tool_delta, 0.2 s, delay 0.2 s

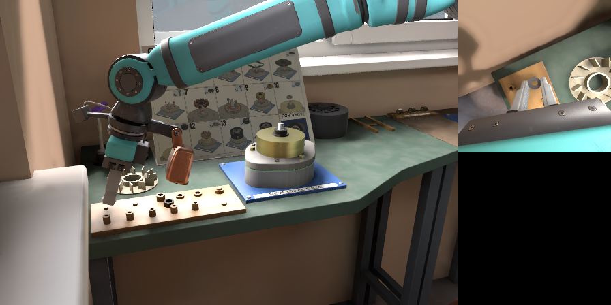R -222 355 703, -30 95 -5, -12 1 99, 24. Base. Camera 396, 0 36 93, 100 1 0

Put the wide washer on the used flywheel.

R427531427499494500476 B500500500
